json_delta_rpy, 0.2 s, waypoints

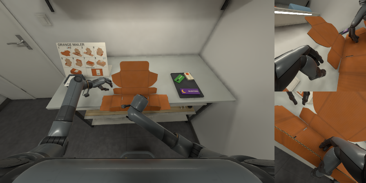R 455 3 842, -8 0 -100, 100 0 -8, 80, tips 17 -1 123, 28 96 124, 6 96 123, -16 86 121. L 608 227 881, 21 -43 -88, -55 69 -47, 22, tips 17 -26 124, 25 -64 125, 6 -65 125, -14 -65 121. Base. Head 0 52. Camera 123 -1 1444, 62 0 -79, 0 -100 0

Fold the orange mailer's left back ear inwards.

{"right": {"position": {"x": -5.4, "y": 0.0, "z": -12.7}, "rotation": {"roll": 0.0, "pitch": 3.1, "yaw": 0.5}, "grip": 0.67, "thumb": {"thumb_x": 0.1, "thumb_y": 0.0, "thumb_z": 0.0}, "index": {"index_x": -0.3, "index_y": -3.7, "index_z": 0.6}, "middle": {"middle_x": 0.0, "middle_y": -5.2, "middle_z": 1.8}, "ring": {"ring_x": -0.2, "ring_y": -0.2, "ring_z": 0.0}}, "left": {"position": {"x": 3.1, "y": 0.1, "z": -2.2}, "rotation": {"roll": 0.3, "pitch": 0.1, "yaw": 0.1}, "grip": 0.17, "thumb": {"thumb_x": -1.0, "thumb_y": -4.0, "thumb_z": 0.0}, "index": {"index_x": 0.3, "index_y": 2.0, "index_z": 0.0}, "middle": {"middle_x": 0.0, "middle_y": 2.0, "middle_z": 0.0}, "ring": {"ring_x": -0.1, "ring_y": 2.8, "ring_z": 0.0}}, "head": {"pan": 0.0, "tilt": -0.1}}
